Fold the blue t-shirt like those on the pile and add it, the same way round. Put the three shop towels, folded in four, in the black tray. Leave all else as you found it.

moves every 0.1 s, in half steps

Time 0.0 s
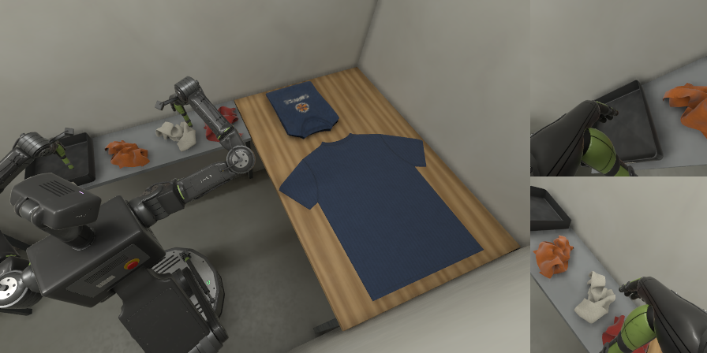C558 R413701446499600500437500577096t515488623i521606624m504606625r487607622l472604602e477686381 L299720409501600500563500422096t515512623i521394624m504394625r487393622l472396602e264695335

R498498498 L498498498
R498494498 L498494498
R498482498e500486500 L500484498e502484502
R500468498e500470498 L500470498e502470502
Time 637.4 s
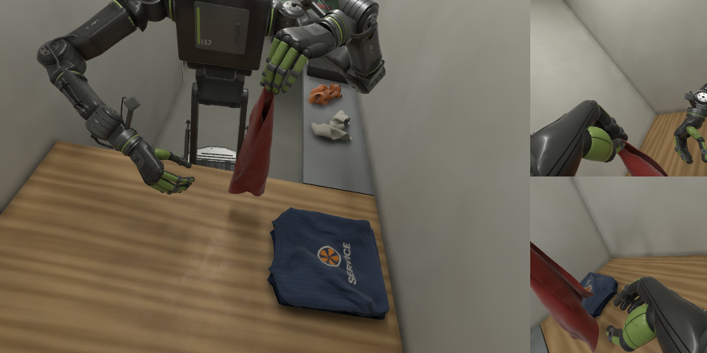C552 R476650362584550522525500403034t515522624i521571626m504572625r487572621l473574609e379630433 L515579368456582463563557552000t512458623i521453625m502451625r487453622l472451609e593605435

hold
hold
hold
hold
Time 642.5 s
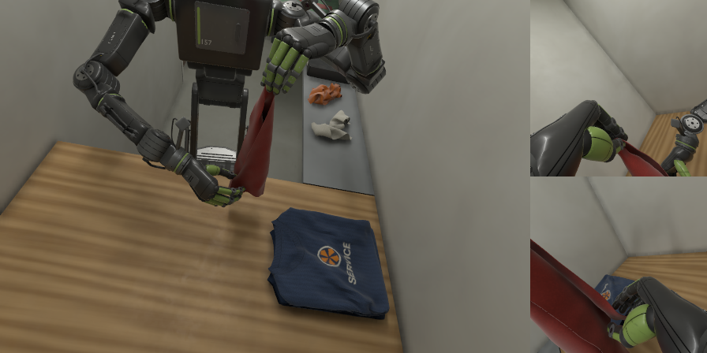C552 R509650356586542529532500405021t515528624i521564626m504565626r487565621l472567609e405634419 L515579368456582463563557552000t512458623i521453625m502451625r487453622l472451609e593605435

Rt500505500i500493500m500494500r500495500l500495500
Rt500504500i500493500m500494500r500495500l500495500
Rt500504500i500493500m500494500r500495500l500495500
Rt500505500i500493499m500494499r500495500l500495500
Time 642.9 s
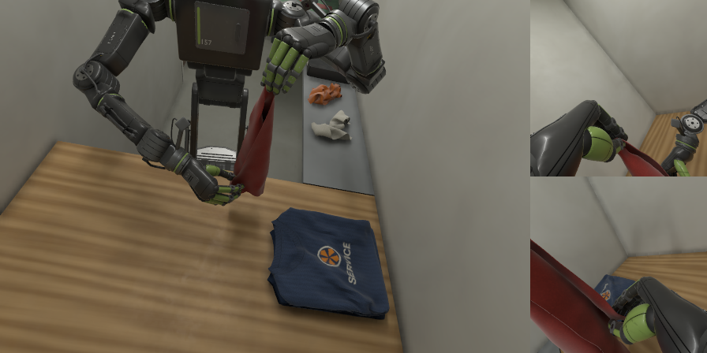C552 R509650356586542529532500405008t515533624i521555626m504558626r487559621l472561609e405634419 L515579368456582463563557552000t512458623i521453625m502451625r487453622l472451609e593605435

Rt500505500i500494499m500494499r500495500l500495500
Rt500505500m500495500r500495500l500495500
Rt500505500i500495499m500496500r500495500l500495500
Rt500506500m500495500r500495500l500494500
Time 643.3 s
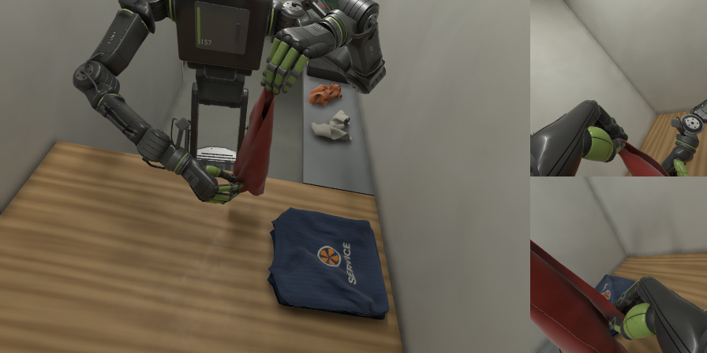C552 R509650356586542529532500405000t515537625i521551626m504552625r487553622l472554609e405634419 L515579368456582463563557552000t512458623i521453625m502451625r487453622l472451609e593605435

Rt500507500m500495500r500495500l500494500
Rt500507499i499497499m500499500r500495500
Rt501518493i499490496m500497498
Rt503531486i498482493m501492496
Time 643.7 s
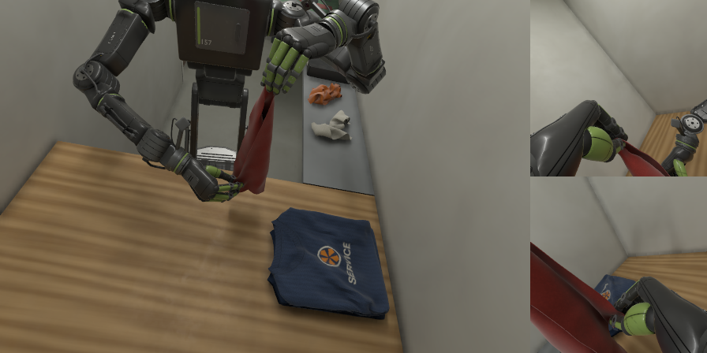C552 R509650356586542529532500405000t515540625i522551626m504550626r487547622l472549609e405634419 L515579368456582463563557552000t512458623i521453625m502451625r487453622l472451609e593605435

Rt505539479i497477489m501489494
hold
hold
Rm503492495
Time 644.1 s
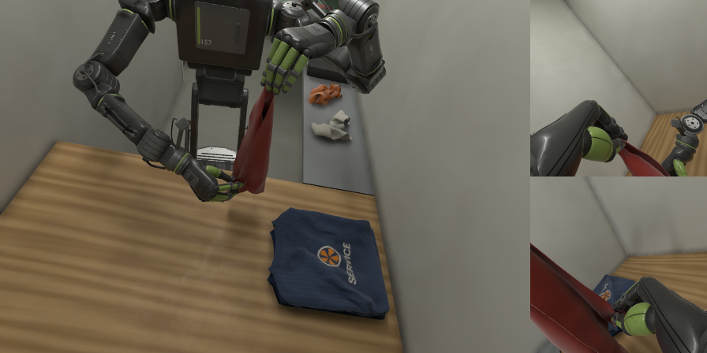C552 R509650356586542529532500405000t514544624i522551626m502548625r487547622l472549609e405634419 L515579368456582463563557552000t512458623i521453625m502451625r487453622l472451609e593605435

Rt505533482
hold
Rm500491495
Rm500490495
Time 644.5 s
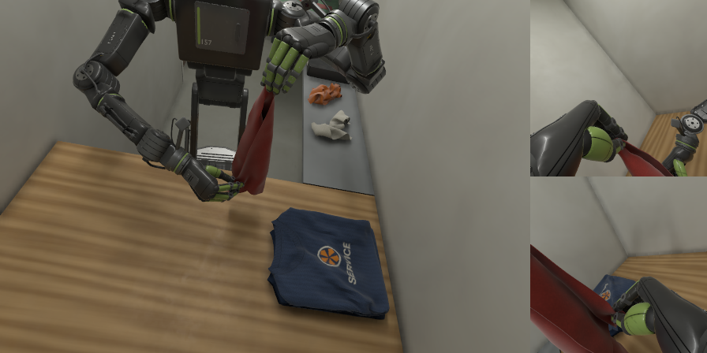C552 R509650356586542529532500405000t515545624i522552626m503549625r487547622l472549609e405634419 L515579368456582463563557552000t512458623i521453625m502451625r487453622l472451609e593605435

hold
hold
hold
hold
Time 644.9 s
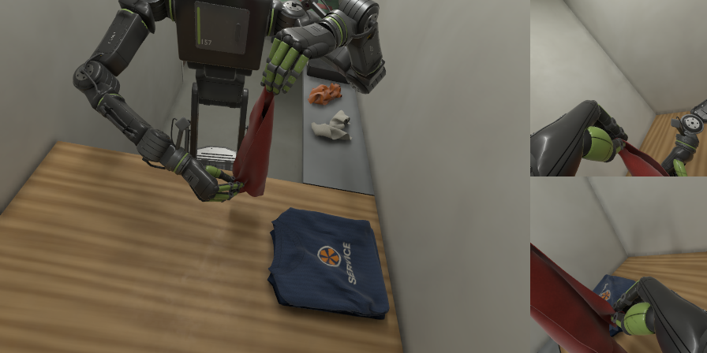C552 R509650356586542529532500405000t515545624i522552626m505549625r487547622l472549609e405634419 L515579368456582463563557552000t512458623i521453625m502451625r487453622l472451609e593605435

hold
hold
hold
hold
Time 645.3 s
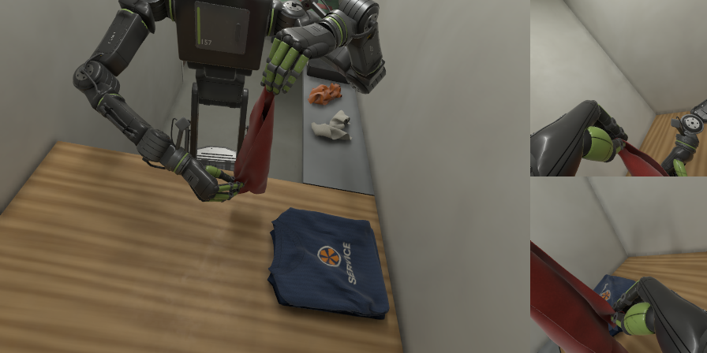C552 R509650356586542529532500405000t515545624i522552626m505549625r487547622l472549609e405634419 L515579368456582463563557552000t512458623i521453625m502451625r487453622l472451609e593605435

hold
hold
hold
hold
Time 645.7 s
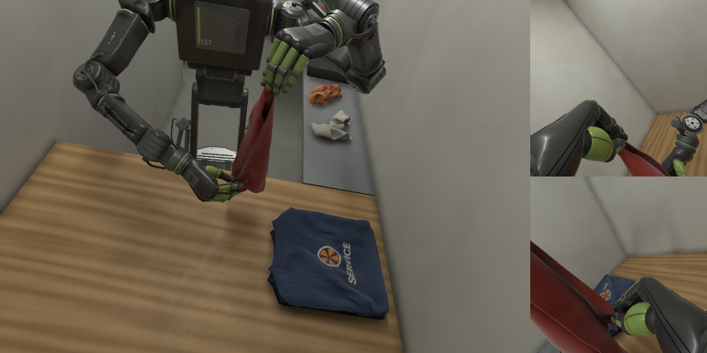C552 R509650356586542529532500405000t515545624i522552626m505549625r487547622l472549609e405634419 L515579368456582463563557552000t512458623i521453625m502451625r487453622l472451609e593605435

hold
hold
hold
hold
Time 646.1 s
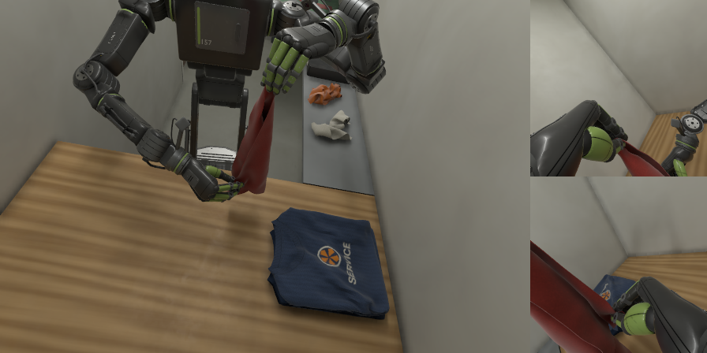C552 R509650356586542529532500405000t515545624i522552626m505549625r487547622l472549609e405634419 L515579368456582463563557552000t512458623i521453625m502451625r487453622l472451609e593605435

hold
hold
R490496502498502501500 L497498503502500499500
R482492503497504503500 L498498501502498499500
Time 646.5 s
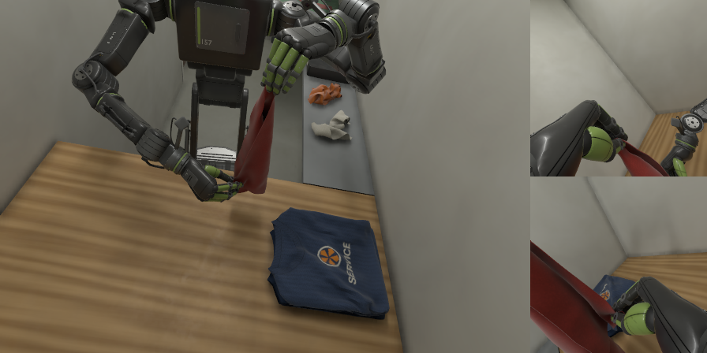C552 R508650356586543528531500405000t515545624i522552626m505549625r487547622l472549609e405633420 L516579368456582463563557552000t512458623i521453625m502451625r487453622l472451609e593604435

R471490504496504506500e474478500 L498498501502496499500
R465488504497504508500 L498500501502494499500
R460486504495506509500 L499502498501494497500
R458484503495508509500 L500504496501494497500
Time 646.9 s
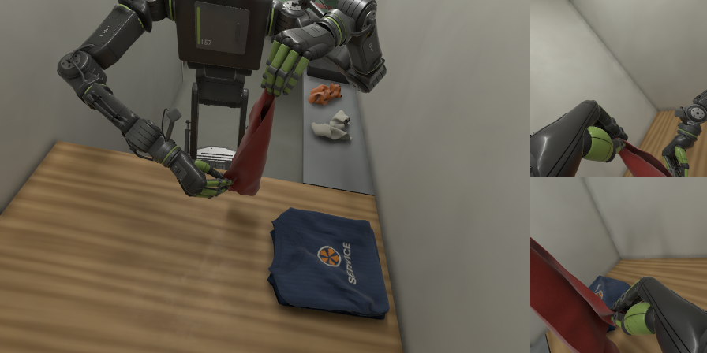C552 R500648356584549523527498404000t516545624i522552626m505548625r487547622l472549609e397628420 L516580367459583463562555556000t512458623i521452625m502451625r487453622l472451609e593604435

R457486501496508510500 L499504494502492499500
R459484500494506511500 L499506494502492499500
R460484502494506511500 L499506494501492497500
R459482500495508509500 L501508491501492497500
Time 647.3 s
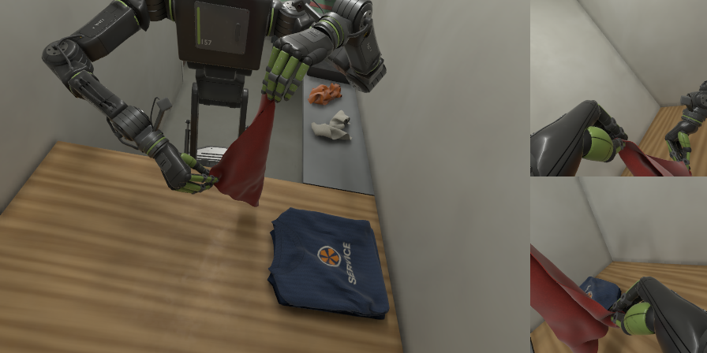C552 R492646355582555517523497403000t515545624i522552626m505549625r487547622l472549609e390623422 L516582365462584462559554560000t512458623i521452625m502451625r487453622l472451609e593603434

R459482500495508509500 L501508491502492499500
R461482499494506511500 L500510489502492499500
R461482499493506514500 L500510489501492497500
R461482499494508516500e479466507 L500510489503490497500
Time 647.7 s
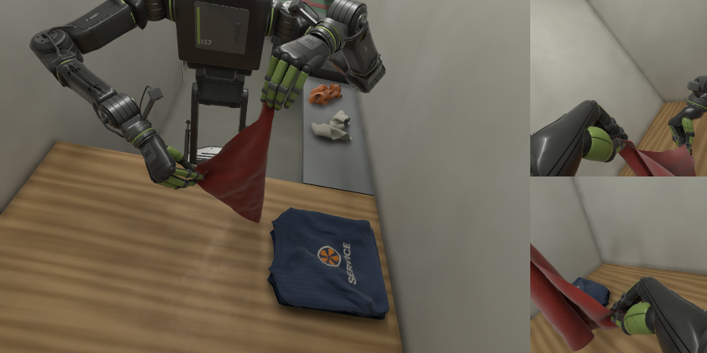C552 R482642354577563509517494402000t516545624i522552626m505548625r487547622l472549609e384618425 L516584362466585461556552564000t512458623i521452625m502451625r487453622l472451609e592604434

R462480499494508516500 L499512487503490497500
R462478497492508517500 L500514485503490497500
R461480495493508518500 L501518482504490498500
R463478494492508517500 L499520483504488498500
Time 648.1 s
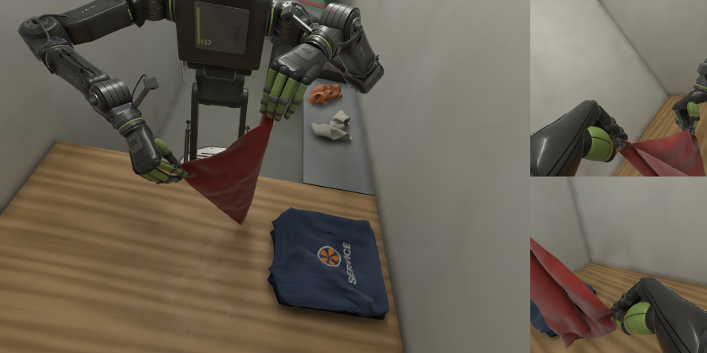C552 R473639353568573501512490401000t516545624i522552626m505548625r487547622l472549609e380612427 L516588358470587461552549570000t512458623i521452625m502451625r487453622l472451609e591604433

R465478493494508516500 L498522481503488497500
R465478493494508518500 L498520479503490497500
R466478493493508518500 L500522478503490497500
R466480491492508517500 L499524477503488497500
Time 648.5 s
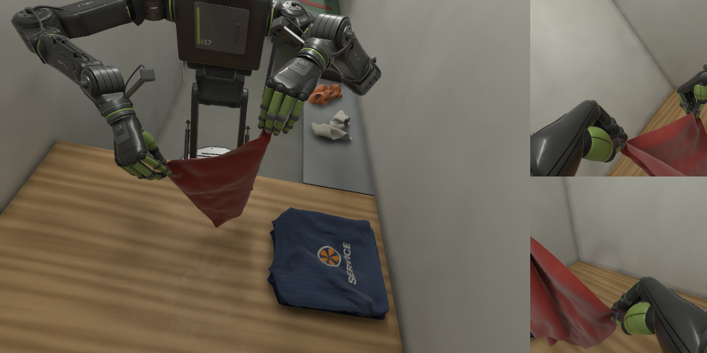C552 R466635350560580494508487401000t516545624i522552626m505548625r487547622l472549609e377607428 L516593354475589461548546575000t512457623i521452625m502451625r487453622l472451609e589604431

R469480489492508517500 L499524477503488497500e487500490
R472480490493508518500 L499524477504490498500e487502490
R474480489493506518500 L499522477502490499500e487502490
R476482489493506518500 L497526477504490498500
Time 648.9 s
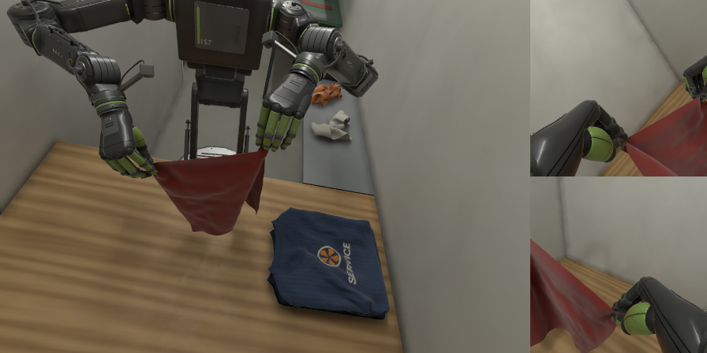C552 R459631347547587485505481402000t516545624i522553626m505548625r487547622l472549609e377604429 L516600347480590462542543580000t512457623i521452625m502451625r487453622l472451609e586605429

R477480488493506518500 L496522476503492497500
R479482487493504518500 L496522476503492497500
R479482485493504518500 L497524473502492499500
R479484485493504518500 L497526473502492499500
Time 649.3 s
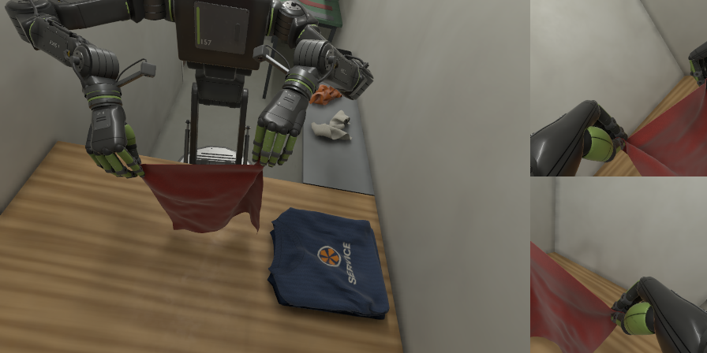C552 R454628343536591480504477403000t516546624i522553626m505548625r487547622l472549609e378601428 L515604342483591463538541583000t513457623i521451625m502451625r487453622l472451609e583606426

R480484484493504518500 L497528473504492498500
R482484484493504518500 L497526473504490498500
R482484484493504518500 L496526471504490498500
R481482482493504518500 L498526470501492497500
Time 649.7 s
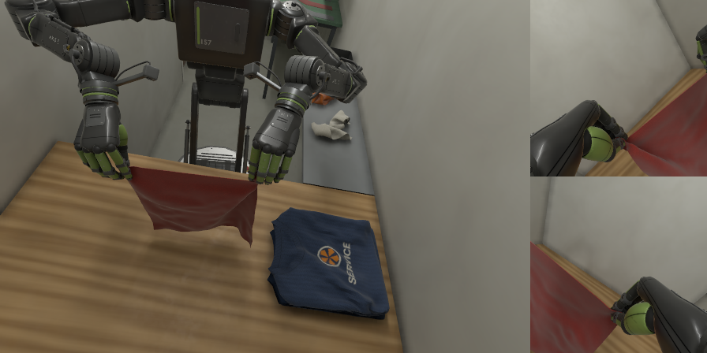C552 R449625339521594473505471404000t516546624i522553626m505548625r487547622l472549609e380598427 L514612334486593465532537587000t513457623i521451625m502451625r487453622l472451609e578607424

R483484481493504518500 L497528468501492497500
R485486480493504518500e517484488 L497528468504492498500
R486486482494504518500e519482488 L498526470504492498500
R487486484494504516500 L500524474501492497500
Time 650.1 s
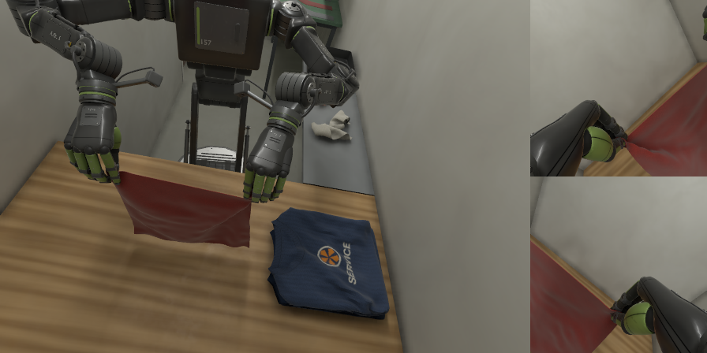C552 R446622334508594468507468406000t516546624i522553627m505548625r487547622l472549609e383594425 L513618327489594467528535589000t513457623i521451625m502450626r487453622l472451609e572608421

R490490487494504511500 L502520480501492497500
R492492491497504508500 L503514486
R494494496498502505500 L506508493
L506502499
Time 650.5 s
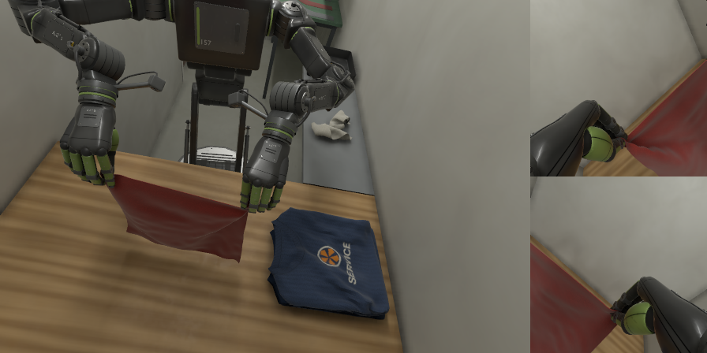C552 R445621331503594466507466406000t516546624i522553627m505548625r487547622l472549609e385593423 L512621325490594467526534590000t513456623i521451625m502450626r487453622l472451609e569609419

L507498501
hold
hold
hold
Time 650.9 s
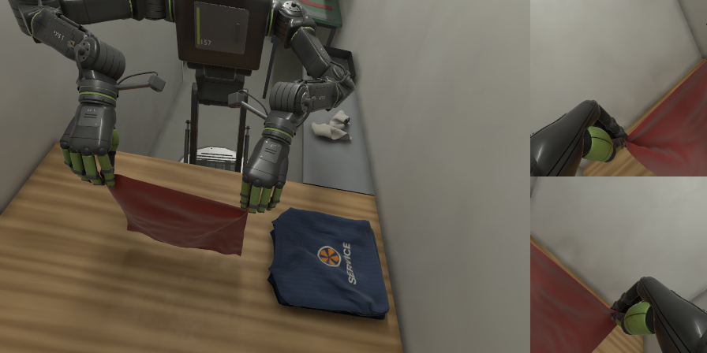C552 R445621331503594466507465406000t516546624i522553627m505548625r487547622l472549609e385593423 L512621324490594467526534590000t513456623i521451625m502450626r487453622l472451609e568609419

hold
hold
hold
hold
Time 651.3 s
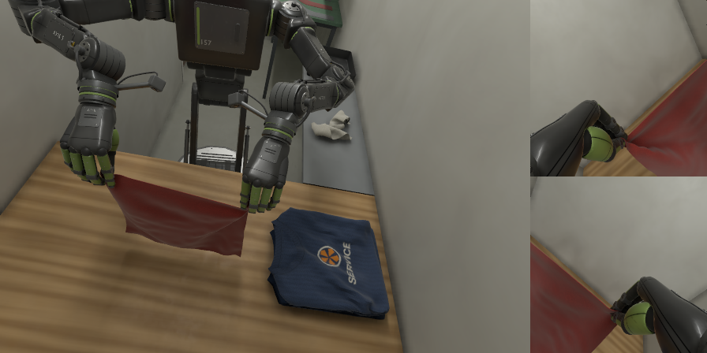C552 R445621331503594466507465406000t516546624i522553627m505548625r487547622l472549609e385593423 L512621324490594467526534590000t513456623i521451625m502450626r487453622l472451609e568609419

hold
hold
hold
hold
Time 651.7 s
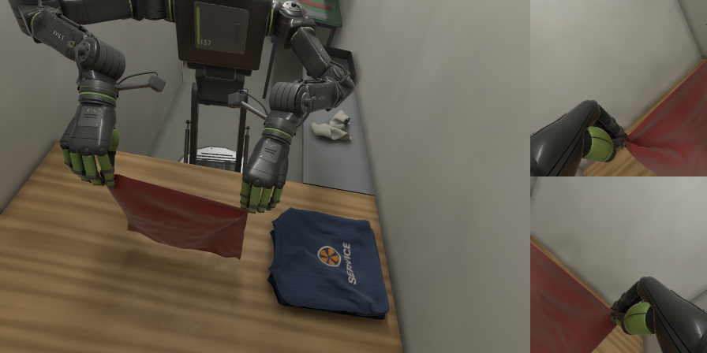C552 R445621331503594466507465406000t516546624i522553627m505548625r487547622l472549609e385593423 L512621324490594467526534590000t513456623i521451625m502450626r487453622l472451609e568609419

hold
hold
hold
hold
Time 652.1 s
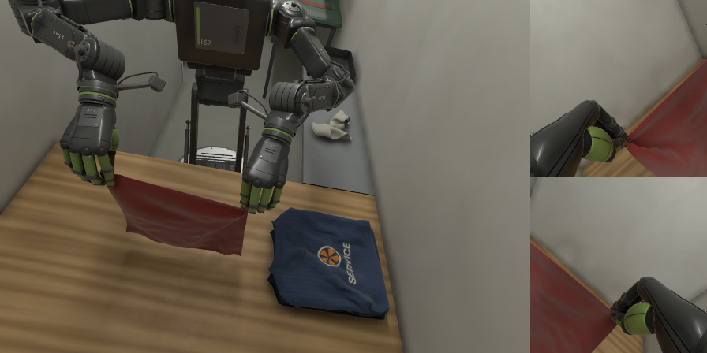C552 R445621331503594466507465406000t516546624i522553627m505548625r487547622l472549609e385593423 L512621324490594467526534590000t513456623i521451625m502450626r487453622l472451609e568609419

R497506503 L506506504502498499500
R500516504502500499500 L505516507
R501526508 L504524509
R505530511503500501500 L504528509501498497500
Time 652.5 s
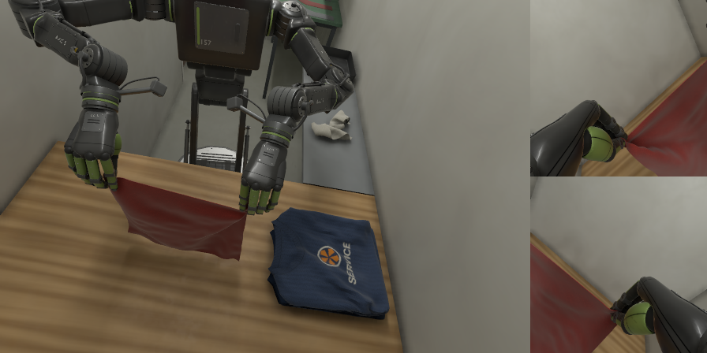C552 R445626332503594467507466406000t516546624i522553627m505548625r487547622l472549609e384595423 L512625325491594468526533591000t513456623i521451625m502450626r487453622l472451609e569611420

R506534515503500501500 L502532514
R507534517504500500500 L502534519504498498500
R506532519 L502532521e511510506
R507526521502500499500 L500526522504500498500
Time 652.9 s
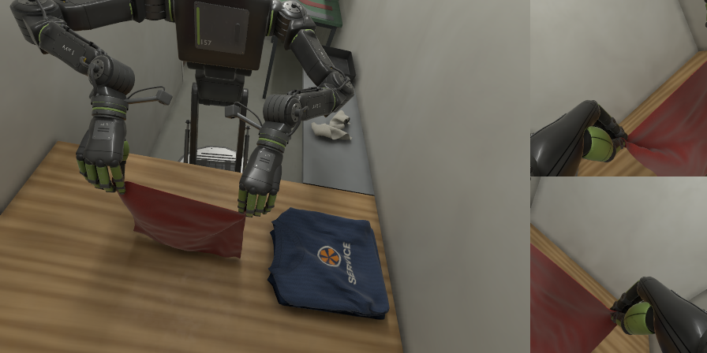C552 R447633335502595469507469405000t516546624i522553627m505548625r487547622l472549609e384598423 L512633329492595470525531592000t513456623i521451625m502450626r487453622l472451609e571614421

R506522525504500500500 L502520525504500498500
R506516530e493498505 L502518530504500500500
R505512533504498500500 L503514533504500500500
R505510537504498500500 L503512538504500498500
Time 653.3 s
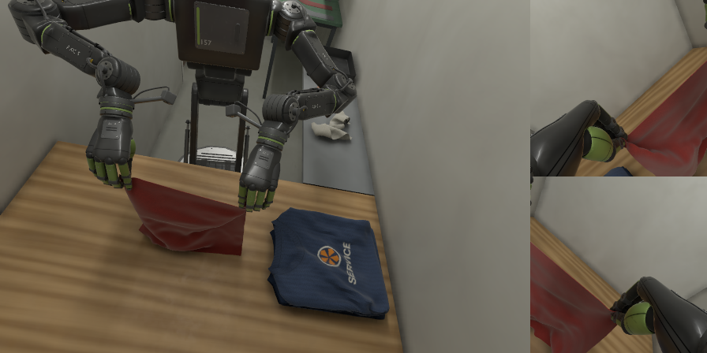C552 R447636340502596471508471405000t516546624i522553627m505548625r487547622l472549609e382598425 L512636334492596473525529592000t513456623i521451625m502450626r487453622l472451609e574616423

R506512541504500500500 L504510540504500498500
R506510541504500500500 L505510542506500498500
R507510543504498500500 L504510544
R505510543504498500500 L504510544506500499500
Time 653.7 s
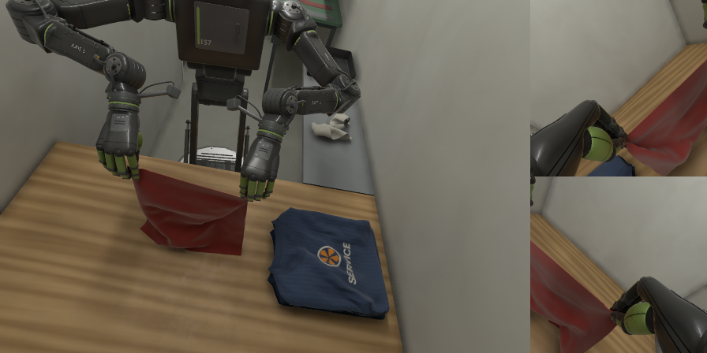C552 R449640350502597474508474404000t516546624i522553627m505548625r487547622l472549609e379599427 L513640344494597475526525593000t513456623i521451625m502450626r487453622l472451609e579618426

R505510543504498500500 L503510542
R504512540507500501500 L504512540504500498500
R505514537 L503514538506500498500
R505516537504498500500 L504516535506500498500
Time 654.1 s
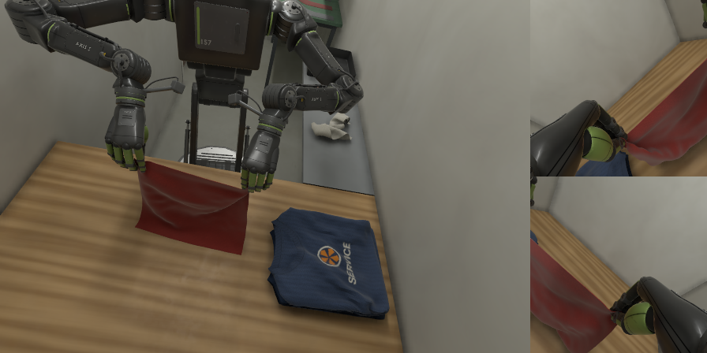C552 R449642357502597478508477403000t516546623i522553627m505548625r487547622l472549609e377600429 L513642351494597478526522594000t513456623i521451625m502450626r487453622l472451609e583620429

R504518535506498499500 L504518535506500499500
R503518533507498501500e495498504 L504520535
R503520533505498502500 L503520533504500498500
R505520533504498500500 L503520533506500498500
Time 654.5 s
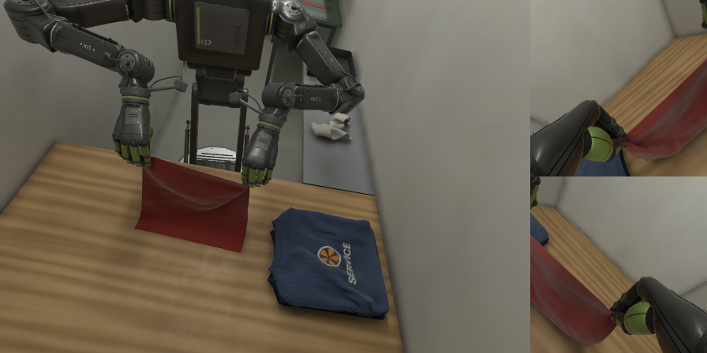C552 R450647366502598482510482402000t516546623i522553627m505548625r487547622l472549609e376601430 L514647359495598482526519595000t513456623i521451625m502450626r487453622l472451609e585622431

R505522533506498499500 L503522533506500498500
R505522533 L503522533506500498500e510500509
R503524533505498502500 L503522532506500499500
R503524532505498502500 L504522531506500499500
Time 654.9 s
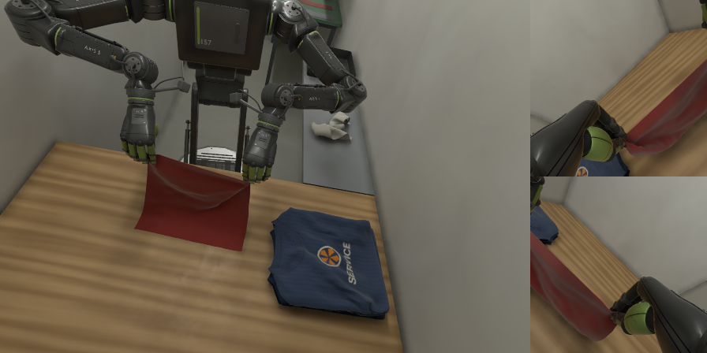C552 R451653372502599486512486402000t516546623i522553627m505548625r487547622l472549609e374603431 L514653366496599486526514596000t513456623i521451625m502450626r487453622l472451609e588623434

R503522532504500500500 L503524533506500498500
R504522531504500500500 L503524533506500498500
R504524531507498501500 L503524532506500498500t507470484
R505524533507498501500 L503522532506500498500
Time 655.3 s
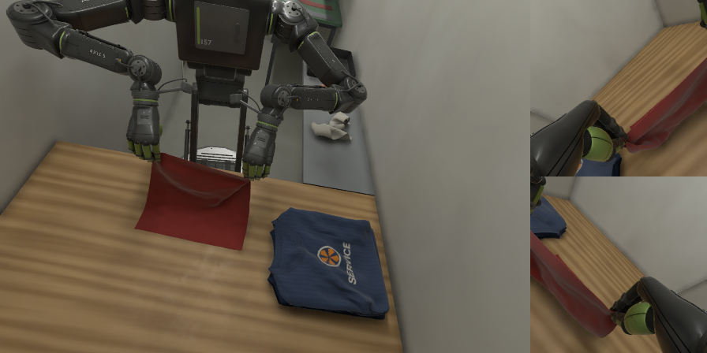C552 R452658379501599490512490401000t515546623i522553627m505548625r487547622l472549609e374606432 L515658373498600490526510596000t513456623i521450625m502450626r487453622l472451609e590626436

R503524532505498502500 L503522532506500499500
R503522532505498502500 L504522531506500499500
R504522531506498499500 L505524533506500498500
R505522533506498499500e498502501 L503524533506500498500
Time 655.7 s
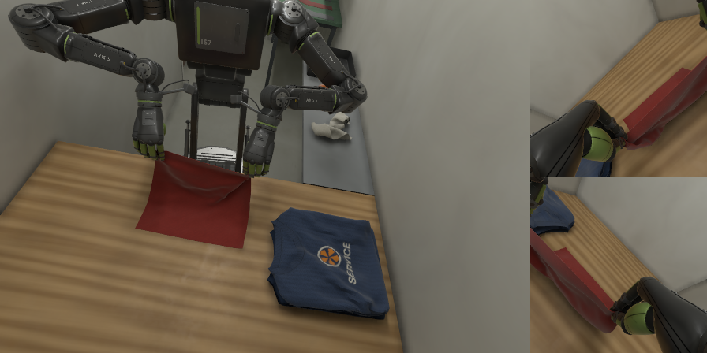C552 R452664386501600494514494401000t515546623i522553627m505548625r487547622l472549609e373608432 L516664379499600494526506596000t513456623i521450625m502450626r487453622l472451609e592628439

R504524531507498501500 L503524532506500498500
R504522531507498501500 L503522532506500498500
R504522529 L503520527506500498500
R502520525504498500500 L502520525506500499500
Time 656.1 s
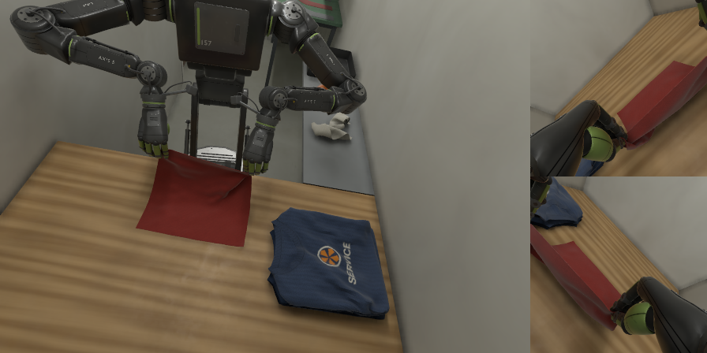C552 R453669392501600498515498401000t515546623i522553627m505548625r487547622l472549609e373609432 L516669385500600499527501596000t513456623i521450625m502450626r487453622l472451609e593630441

R502516521504498500500 L502516521
R503510516503498501500 L503510516502500499500
R502504510 L502504510
R500500504
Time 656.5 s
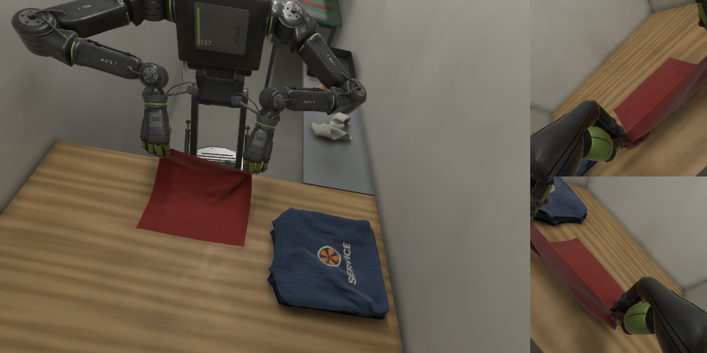C552 R453671394500600500516500401000t515546623i522553627m505548625r487547622l472549609e373611432 L517671388500600500527500596000t513456623i521450625m502450626r487453622l472451609e594631443

hold
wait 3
R501498502
R503498501
hold
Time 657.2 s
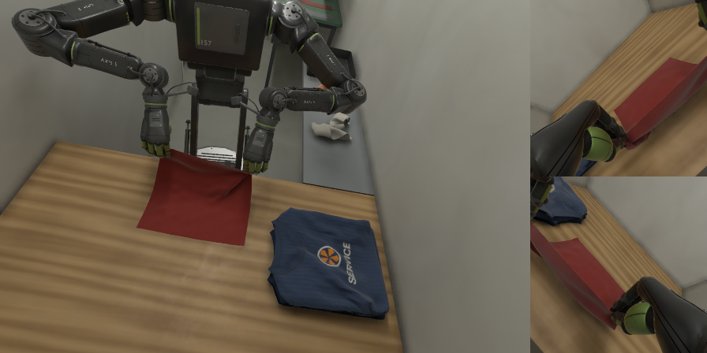C552 R453671394500600500516500401000t515546623i522553627m505548625r487547622l472549609e374611432 L517671388500600500527500596000t513456623i521450625m502450626r487453622l472451609e594631443

hold
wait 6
R498498496503500501500 L498500496502500499500
R498500490 L497500488
R498502481503500501500 L497502482504500498500
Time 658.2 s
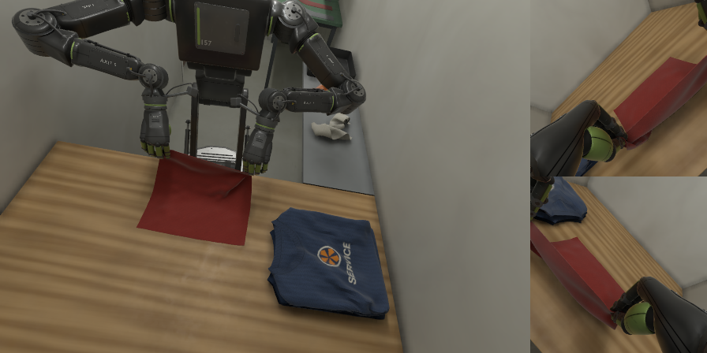C552 R453671393500600501516501401000t515546623i522553627m505549625r487547622l472549609e374611432 L516671387500600501527499596000t513456623i521450625m502450626r487453622l472451609e593631442

R497504477504502500500 L497502477
R495504474504502500500 L498504475504500498500e487492484
R495504472504500500500 L497504473504500498500
R497506473504500500500 L496506471504500498500
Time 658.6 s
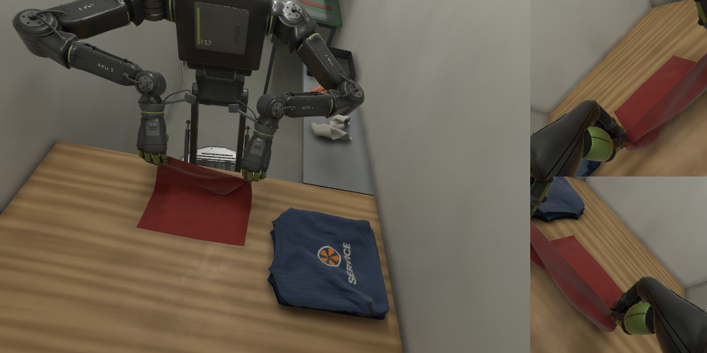C552 R452673387499600505515505401000t515546623i522553627m505549625r487547622l472549609e375610431 L516673381502600504527495596000t513456623i521450625m502450626r487453622l472451609e590630438

R497508473504502500500 L495508472504500500500
R497508473504502500500 L497508473506500499500
R496508471505500502500 L497508473506500498500
R495510474505500502500 L497508473504500498500
